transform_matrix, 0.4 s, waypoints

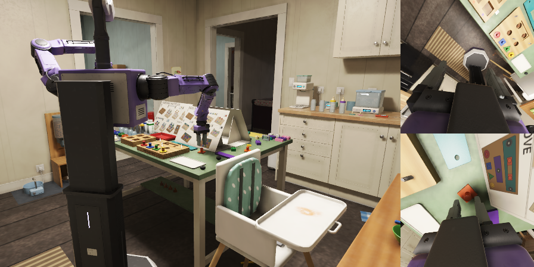R 564 -350 64, 0 0 -100, 72 -70 0, 35. L 474 252 461, 0 0 -100, 0 -100 0, 94. Base. Camera -1031 -641 504, 96 18 -22, 18 -98 0
right matrix: 0.695 0.719 0.002 0.564 0.719 -0.695 -0.002 -0.350 0.000 0.002 -1.000 0.064; gripper: 0.035
left matrix: 1.000 0.001 0.002 0.474 0.001 -1.000 -0.001 0.252 0.002 0.001 -1.000 0.461; gripper: 0.094
base: 0.000 0.000 0.000

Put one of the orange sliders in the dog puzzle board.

right matrix: 0.696 0.718 0.003 0.565 0.718 -0.696 -0.001 -0.350 0.001 0.003 -1.000 0.024
left matrix: 1.000 0.001 0.001 0.475 0.001 -1.000 -0.001 0.252 0.001 0.001 -1.000 0.461
